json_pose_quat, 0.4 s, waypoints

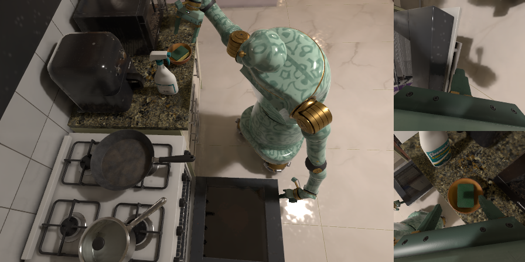R 399 -384 956, 49 13 -86, 42 -90 10, 87. L 267 376 175, 53 -36 -77, -62 45 -64, 0. Camera 757 436 1715, -17 -43 -89, -85 52 -8
{"right": {"position": [0.399, -0.384, 0.956], "rotation": [0.008, -0.938, -0.224, -0.263], "gripper": 0.087}, "left": {"position": [0.267, 0.376, 0.175], "rotation": [0.159, -0.431, 0.836, -0.300], "gripper": 0.000}}

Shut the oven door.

{"right": {"position": [0.400, -0.384, 0.956]}, "left": {"position": [0.271, 0.374, 0.192], "rotation": [0.166, -0.429, 0.830, -0.316]}}
